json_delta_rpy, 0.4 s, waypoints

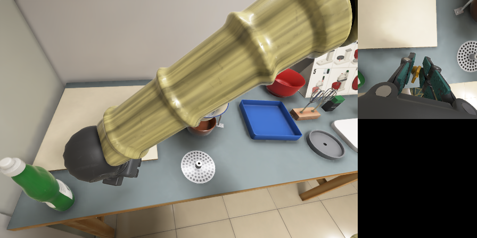R 543 37 90, 27 -19 -94, -59 -81 -1, 21. Base. Camera 314 38 555, 55 -35 -76, -45 -89 8

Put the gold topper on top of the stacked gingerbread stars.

{"arm": {"position": {"x": 28.7, "y": -65.4, "z": 130.5}, "rotation": {"roll": -0.2, "pitch": 0.2, "yaw": 6.9}, "grip": 0.16}}
